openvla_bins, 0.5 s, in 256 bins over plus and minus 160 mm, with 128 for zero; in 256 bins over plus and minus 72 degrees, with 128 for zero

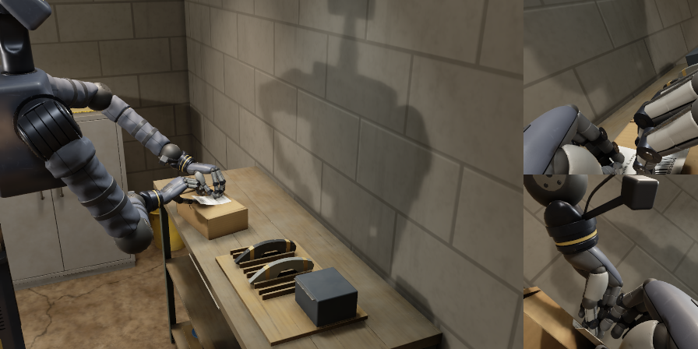R -215 71 1732, 71 38 59, 43 -90 6, 15, tips 15 31 124, 22 61 125, 4 61 125, -12 62 121, -27 64 109. L -153 68 1766, 40 91 -6, -86 40 32, 0, tips 15 -41 123, 21 -51 126, 5 -49 125, -12 -51 122, -27 -53 109. Base. Camera 809, 0 -93 -37

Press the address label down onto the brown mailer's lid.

126 128 127 128 128 128 37 128 128 128 128 128 128 128 128 128 128 128 128 128 128 128 128 128 128 128 128 128 0 128 128 128 128 128 128 127 128 128 128 128 128 128 128 128 128 128 128
